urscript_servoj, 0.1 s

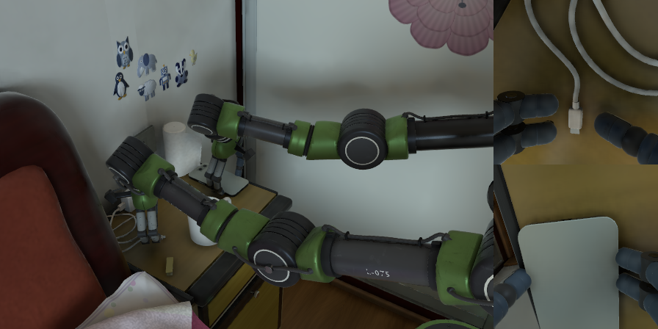R joints -19 70 29 -38 -111 -77, 751 -55 16, 1 2 -100, 7 100 2, 67, tips 0 -45 145, 12 40 146, -12 40 146. L joints 1 62 45 28 -90 131, 780 196 12, -14 7 -99, 58 -80 -14, 26, tips 0 22 129, 12 -21 131, -12 -21 131. Torso joints 150. Camera 128 825 827, 44 -69 -58, -84 -54 -1
servoj([-0.3330, 1.2227, 0.5047, -0.6711, -1.9362, -1.3422]) # right
rq_move(119) # right
set_thumb([0.000, -0.045, 0.145]) # right
set_index([0.012, 0.040, 0.146]) # right
set_middle([-0.012, 0.040, 0.146]) # right
servoj([0.0229, 1.0862, 0.7911, 0.4847, -1.5780, 2.2822]) # left
rq_move(203) # left
set_thumb([0.000, 0.022, 0.129]) # left
set_index([0.012, -0.021, 0.131]) # left
set_middle([-0.012, -0.021, 0.131]) # left
set_torso([0.150])

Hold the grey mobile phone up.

servoj([-0.3371, 1.2252, 0.5172, -0.6814, -1.9515, -1.3503]) # right
rq_move(150) # right
set_thumb([0.000, -0.017, 0.140]) # right
set_index([0.012, 0.020, 0.143]) # right
set_middle([-0.012, 0.020, 0.143]) # right
servoj([0.0237, 1.0788, 0.7895, 0.4849, -1.5682, 2.2770]) # left
rq_move(202) # left
set_thumb([0.000, 0.022, 0.130]) # left
